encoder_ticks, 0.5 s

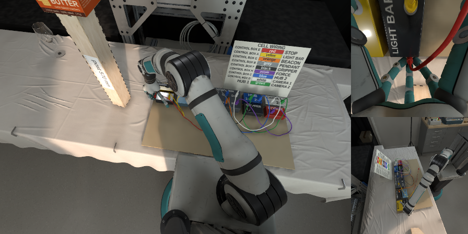R joints -41 61 71 -2 49 -84, 555 424 53, 0 -4 -100, -60 80 -3, 83, tips 0 -118 127, 112 -37 129, 8 9 148, -10 14 147, -11 -4 148. Torso joints 662. Base. Camera 6 201 869, 46 8 -88, 17 -99 0
1580,2741,2855,2024,2608,1091,83,0,-118,127,112,-37,129,8,9,148,-10,14,147,-11,-4,148,662,0,0,2048

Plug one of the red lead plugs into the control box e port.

1585,2662,2891,2019,2655,1105,68,0,-118,127,112,-37,129,-1,-1,140,-10,13,146,1,2,140,663,0,0,2048
